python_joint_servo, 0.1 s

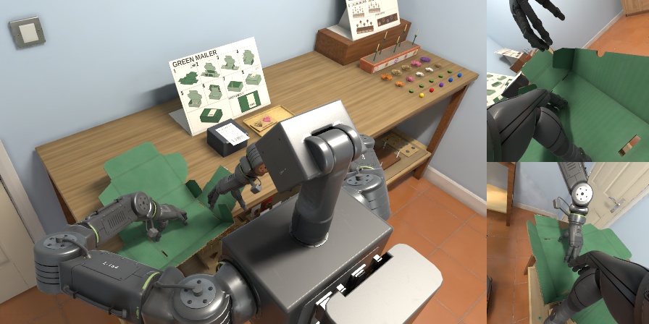R joints 58 53 -69 131 61 -69 32, 397 -93 919, -13 -1 -99, 70 71 -9, 81, tips 13 -11 103, 18 89 104, 3 89 105, -11 90 102, -24 88 86. L joints 81 34 -110 89 113 -35 -49, 493 49 814, 1 -1 -100, -5 100 -1, 81, tips 13 10 103, 18 -89 104, 3 -90 105, -11 -90 102, -24 -88 86. Torso joints 707. Base. Camera -186 364 1770, 56 -48 -67, -62 -79 5
right.servo_j([1.019, 0.924, -1.199, 2.294, 1.070, -1.200, 0.552])
right.gripper.move(0.081)
right.move_thumb(0.013, -0.011, 0.103)
right.move_index(0.018, 0.089, 0.104)
right.move_middle(0.003, 0.089, 0.105)
right.move_ring(-0.011, 0.090, 0.102)
right.move_little(-0.024, 0.088, 0.086)
left.servo_j([1.415, 0.585, -1.917, 1.550, 1.968, -0.609, -0.862])
left.gripper.move(0.081)
left.move_thumb(0.013, 0.010, 0.103)
left.move_index(0.018, -0.089, 0.104)
left.move_middle(0.003, -0.090, 0.105)
left.move_ring(-0.011, -0.090, 0.102)
left.move_little(-0.024, -0.088, 0.086)
torso.move(0.707)
base.move(0.000, 0.000, 0.000)

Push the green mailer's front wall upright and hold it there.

right.servo_j([0.961, 0.818, -1.266, 2.244, 0.900, -1.196, 0.654])
right.move_thumb(0.014, -0.011, 0.103)
right.move_middle(0.004, 0.089, 0.106)
right.move_ring(-0.011, 0.091, 0.102)
right.move_little(-0.024, 0.089, 0.085)
left.servo_j([1.419, 0.568, -1.938, 1.534, 1.952, -0.612, -0.836])
left.move_thumb(0.013, 0.011, 0.103)
left.move_middle(0.000, -0.084, 0.107)
